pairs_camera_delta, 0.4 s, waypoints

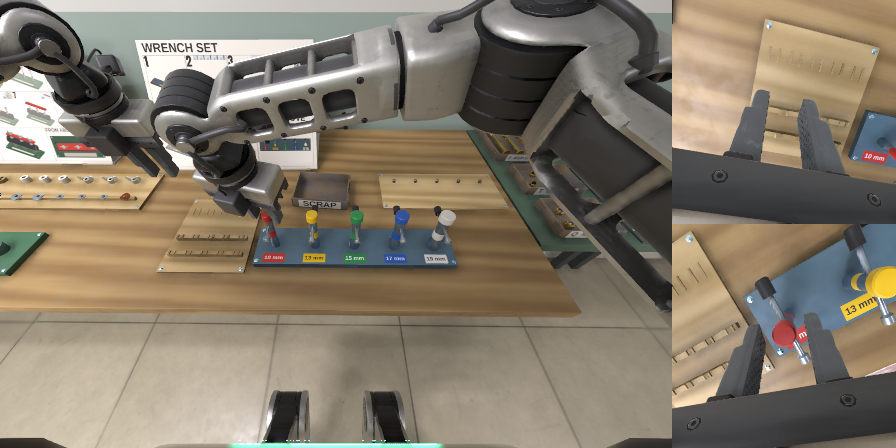R -124 -18 428, 7 43 90, 96 22 -18, 34. L -312 -98 435, 1 47 88, 100 1 -1, 25. Base. Head 0 50. Camera 425, 0 -64 -77

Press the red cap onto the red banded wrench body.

R: position x=+35 y=-27 z=-52 rotation rx=-3.2 ry=-2.8 rz=-3.3 | L: position x=+0 y=+0 z=+0 | base forward=+0 left=+0 turn_left=+0.0
